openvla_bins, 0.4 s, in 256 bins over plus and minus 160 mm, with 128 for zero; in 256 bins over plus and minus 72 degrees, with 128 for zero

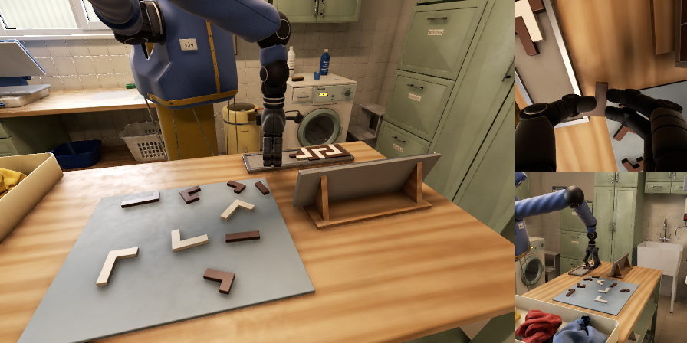R 47 -33 756, 1 86 51, -7 51 -86, 12, tips 0 -18 158, 15 16 160, -15 16 160. Camera 430, -1 -86 -52

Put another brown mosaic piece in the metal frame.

190 107 175 128 110 118 0 128 128 128 128 128 128 128 128 128
